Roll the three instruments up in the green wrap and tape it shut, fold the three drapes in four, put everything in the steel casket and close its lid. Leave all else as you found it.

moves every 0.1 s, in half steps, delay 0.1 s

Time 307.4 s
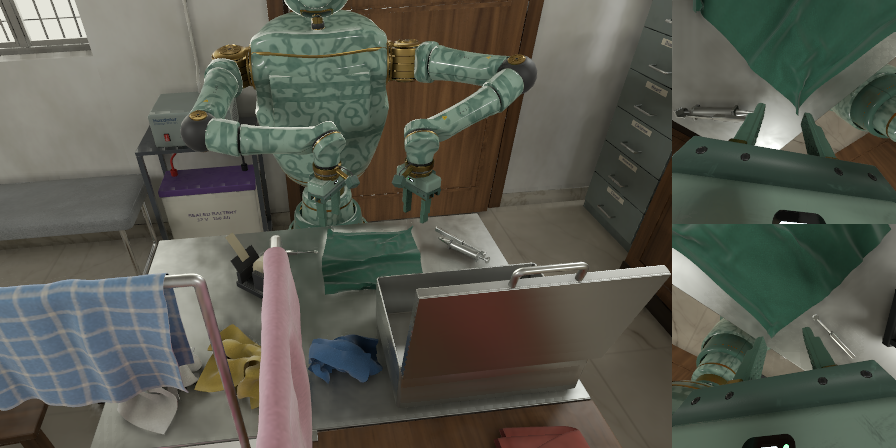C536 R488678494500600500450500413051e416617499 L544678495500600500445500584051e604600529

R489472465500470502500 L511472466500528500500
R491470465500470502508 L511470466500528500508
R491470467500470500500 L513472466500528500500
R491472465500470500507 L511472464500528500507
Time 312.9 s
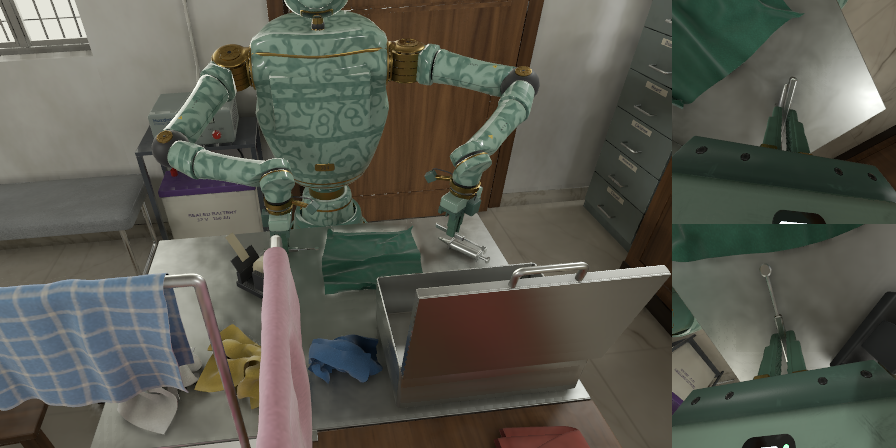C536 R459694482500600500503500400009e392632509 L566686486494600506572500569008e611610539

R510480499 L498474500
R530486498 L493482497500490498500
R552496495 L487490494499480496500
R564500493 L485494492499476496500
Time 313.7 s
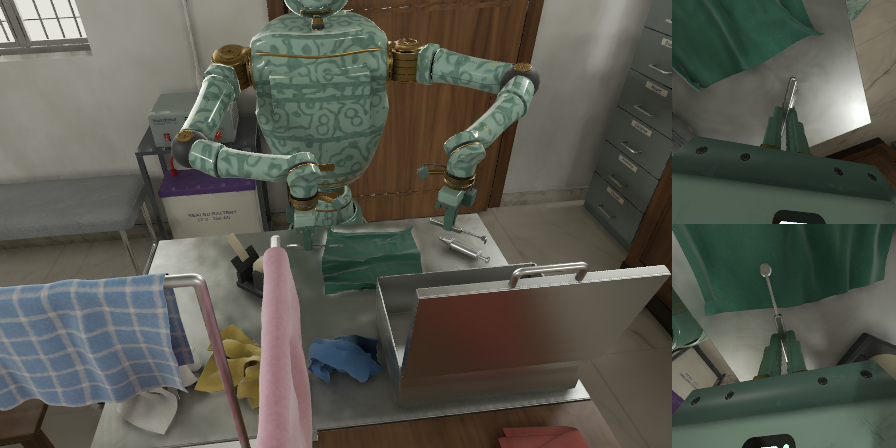C536 R476690480500600500503500400009e408630503 L562680484496600504555499583008e610607537

R561500491 L487494492497476496500
R562498493 L485494492498476498500
R564498493 L485494492500476498500
R564498493 L485494492499474496500e488486484
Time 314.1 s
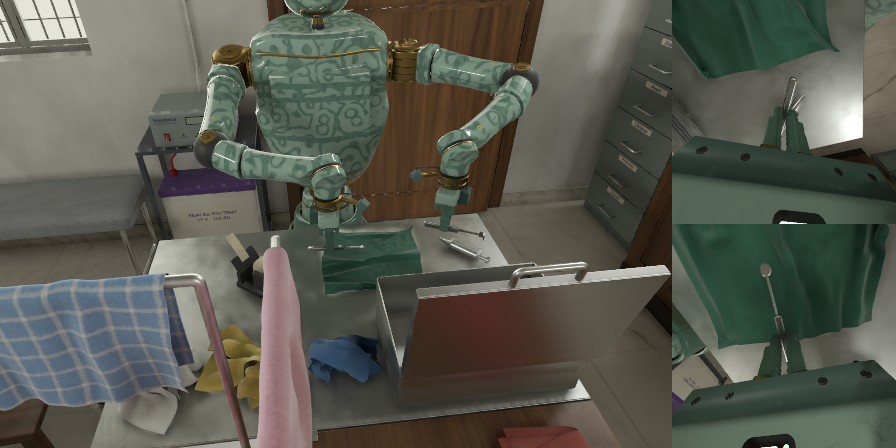C536 R490690478500600500503500400009e422630502 L559679482497600501539500592008e608606534

R564498493 L485492492497474496500
R564498493 L485492492498476498500
R560500493 L487494496500478498500
R536504495 L492496497500486498500
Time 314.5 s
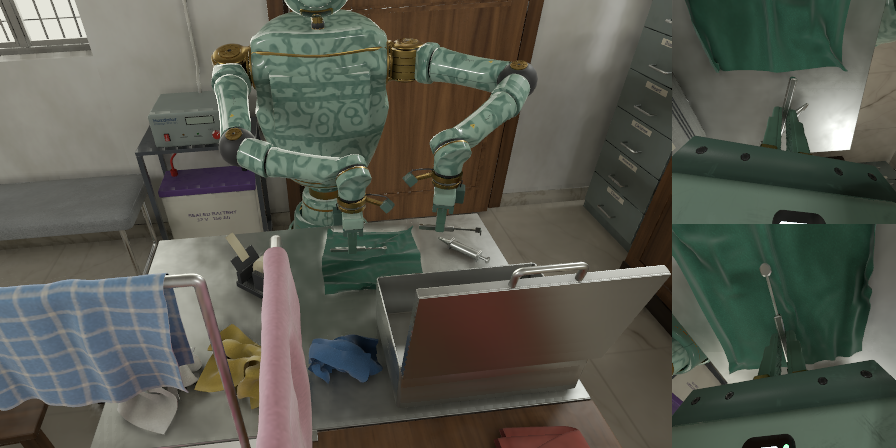C536 R504690476500600500503500400009e437629503 L556678480499600500521500598008e605604531

R512510498
R500512500
R498512500
R500512500 L500498500
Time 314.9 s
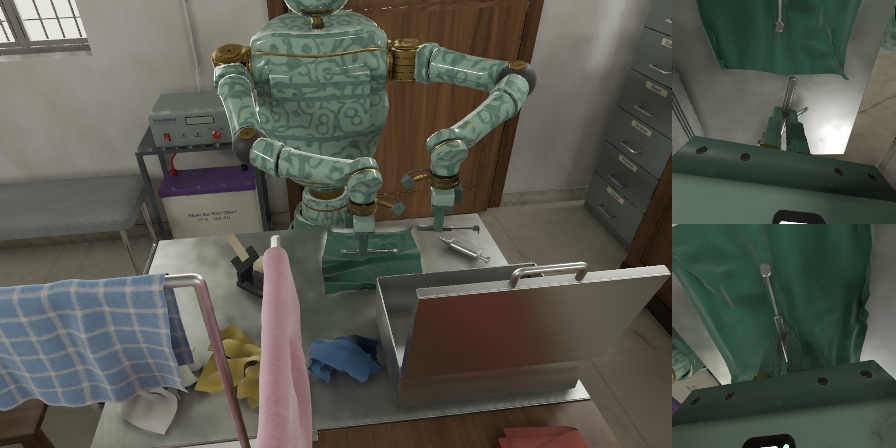C536 R509692475500600500503500400009e443630505 L555678480500600500515500599008e605604529

R500512500
R498510502
R498510502500500500510
hold
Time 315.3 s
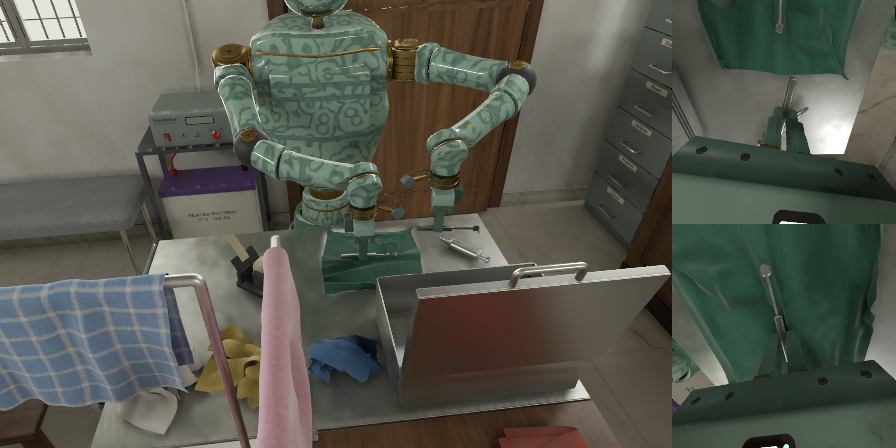C536 R508695475500600500503500400009e443631505 L555678480500600500515500599008e604604529

R500502500500500500503
hold
R500496502
R498472502
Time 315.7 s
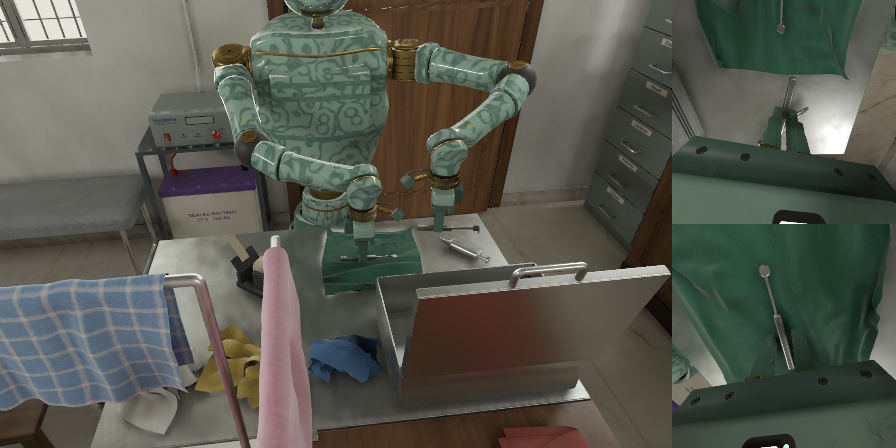C536 R508696475500600500503500400022e444632505 L555678480500600500515500599008e604604529

R494448501500500500504
R494436501
R490438503500500500508
R468454505
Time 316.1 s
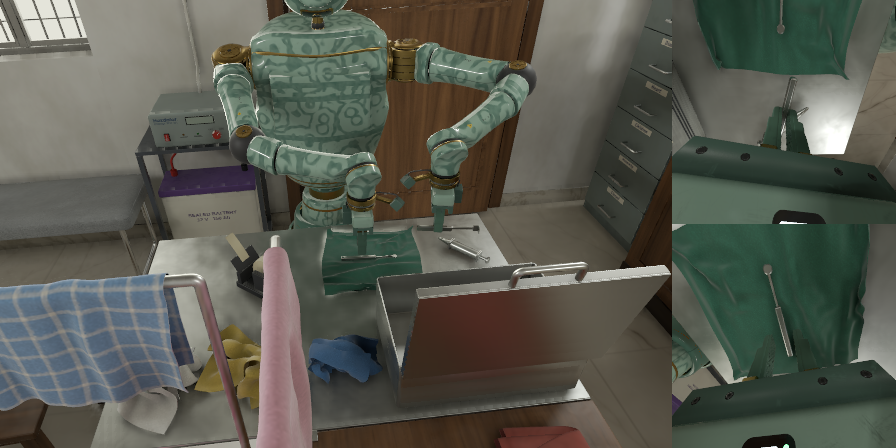C536 R508687475500600499503499400026e441627503 L555678480500600500515500599008e604604529

R447470508500500500509
R435478509
R431478510502500500508
R431478510
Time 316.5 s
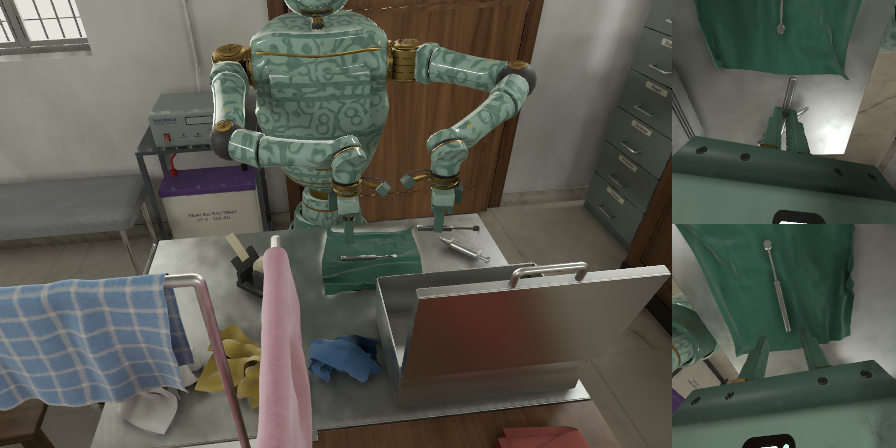C536 R500680476501600499503499400043e429623500 L555678480500600500515500599008e604604529

R433478510502500502509
R433478512
R437478511e440492505
R461488508
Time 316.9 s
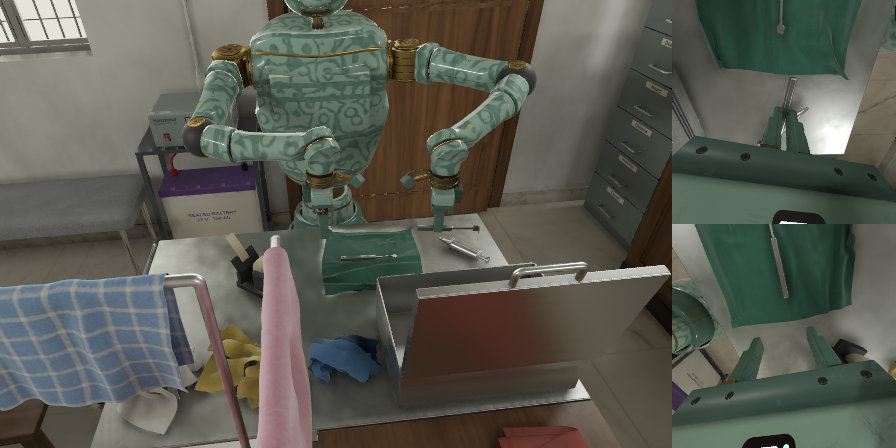C536 R485675478501600499503499400060e414620500 L555678480500600500515500599008e605604529

R486496502
hold
hold
R498500502 L468506501500496500500
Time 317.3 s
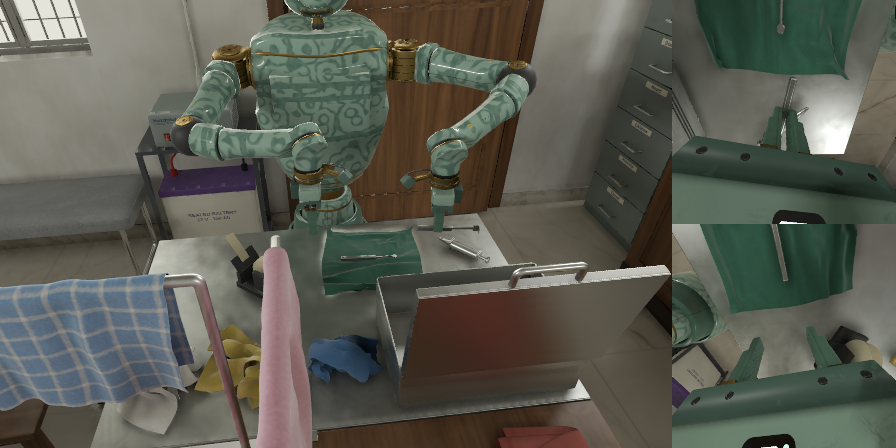C536 R479672479501600500503500400060e409620500 L555678480500600500515500599008e605604529

L435512497500492500500
L423514497500492500500
L425514497498492500500
L427516496498490500500
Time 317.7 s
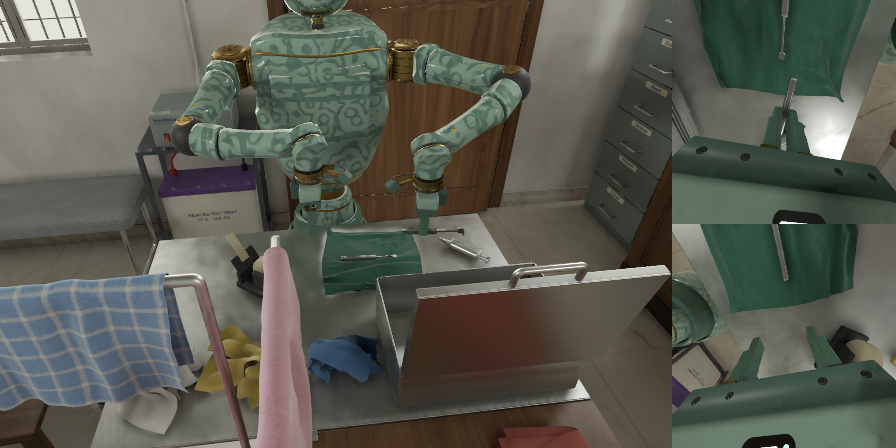C536 R478673479500600500502500400060e409620500 L544680479500600501510499599008e598605523

L425514497500490500500
L425514497500492500500
L425514499498492500500e444502464
L425514499498490502500e441502466
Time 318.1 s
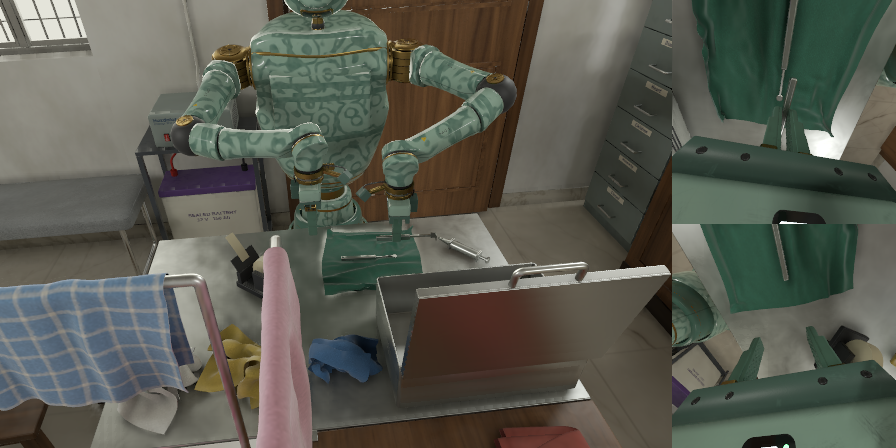C536 R478673479500600500503500400060e409620500 L527684478501600500503500600008e587606513

L429514496498490502500
L449514499
L472516500500500500500
L484516500
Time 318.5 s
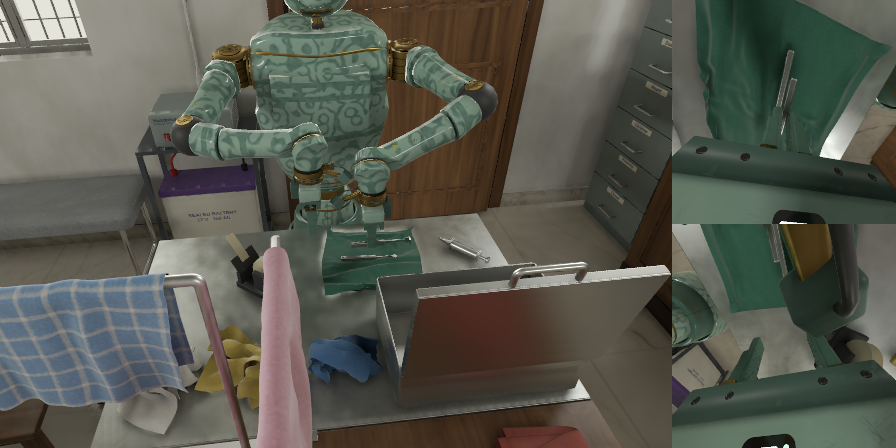C536 R478673479500600500503500400060e409620500 L513687478500600500497500600008e575608507

L484516500
L482516501
L484514500
L490510501
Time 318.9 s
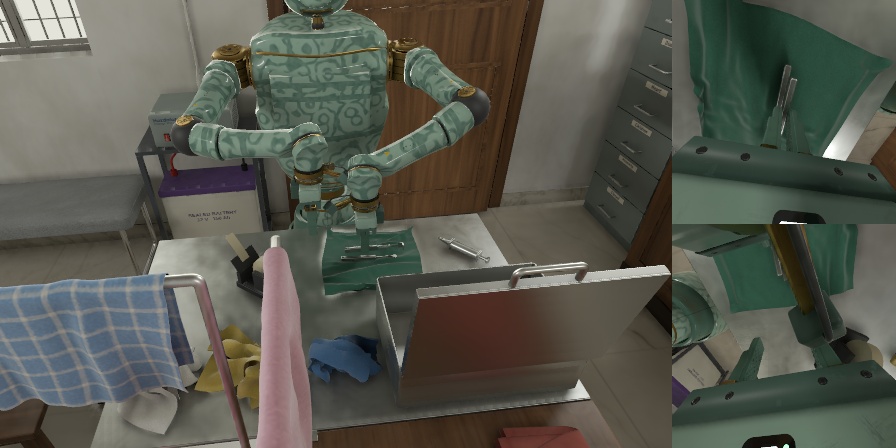C536 R478673479500600500503500400060e409620500 L509691478500600500498500600008e571610506

L498508500
L500506500
L500506502
L502508502
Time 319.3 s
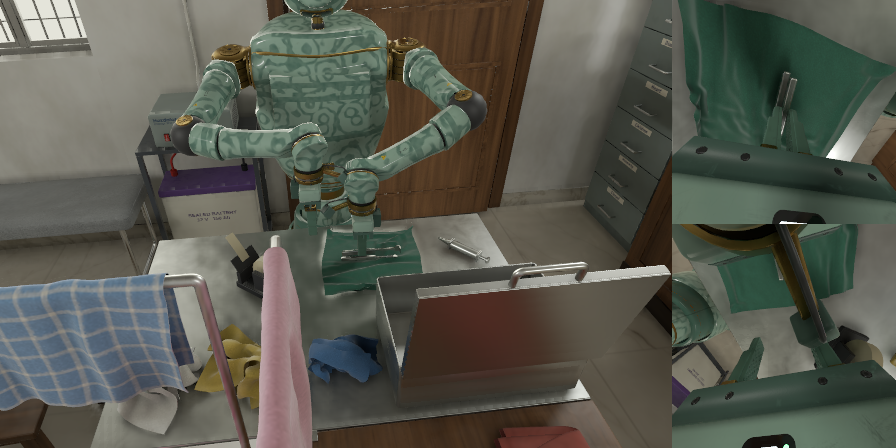C536 R478673479500600500503500400060e409620500 L508693478500600500498500600008e570612506

L500506500
hold
hold
hold
